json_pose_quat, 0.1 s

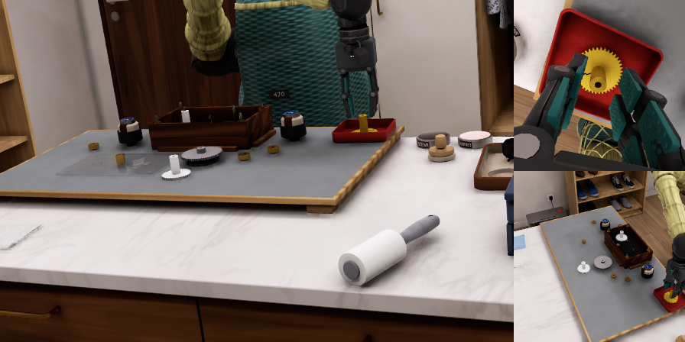R 725 318 98, 1 0 -100, 0 -100 0, 36. Camera 2530 615 540, -91 -28 -29, -25 96 -13
{"arm": {"position": [0.725, 0.318, 0.098], "rotation": [0.001, -1.000, -0.002, -0.003], "gripper": 0.036}}

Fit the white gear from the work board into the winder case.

{"arm": {"position": [0.738, 0.298, 0.113], "rotation": [0.000, -1.000, -0.002, -0.003], "gripper": 0.038}}
